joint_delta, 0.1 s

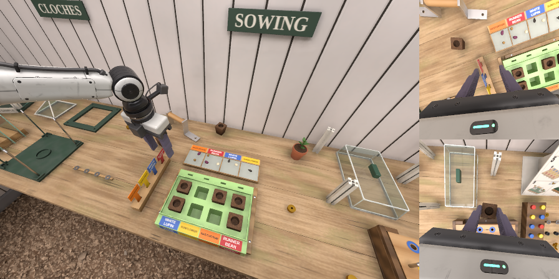R joints 101 111 -97 99 -98 78 12, 313 -653 167, 25 -13 -96, -41 -91 1, 43. L joints 104 36 -114 95 97 -66 28, 518 163 131, 12 -7 -99, -47 -88 1, 60. Torso joints 391. Base. Head 0 46. Camera 150 0 561, 70 0 -72, 0 -100 0

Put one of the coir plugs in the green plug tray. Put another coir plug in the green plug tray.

R494506494620488505607495 L467491519371519523340508 B500500500
